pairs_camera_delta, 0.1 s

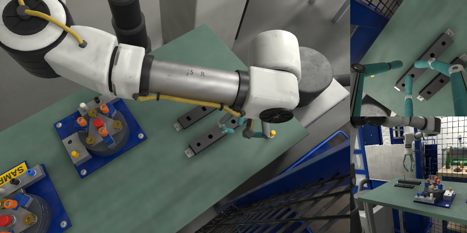R 171 34 671, 4 43 90, -69 -64 33, 27, tips 0 -20 199, 17 10 199, -17 10 199. Base. Camera 742, -1 -41 -91

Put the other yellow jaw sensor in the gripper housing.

position x=+71 y=-3 z=+11 rotation rx=-0.4 ry=+2.3 rz=+2.9 grip=-1 thumb thumb_x=+0 thumb_y=+0 thumb_z=+0 index index_x=+0 index_y=+0 index_z=+0 middle middle_x=+0 middle_y=+0 middle_z=+0 | base forward=+0 left=+0 turn_left=+0.0
